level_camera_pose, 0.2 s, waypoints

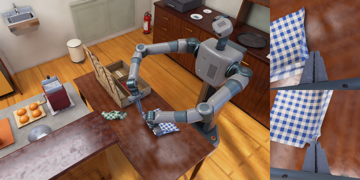R 30 1302 1028, 26 91 -33, -80 1 -60, 2. L 173 1303 814, 32 94 11, 33 0 -95, 1. Base. Camera 1403, -1 71 70, 100 1 0
R507826507526591467420501440002 L543826454532594511533500405001 B500500500

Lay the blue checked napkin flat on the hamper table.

R506826506525591466420500440000 L542827453532594512534500406000
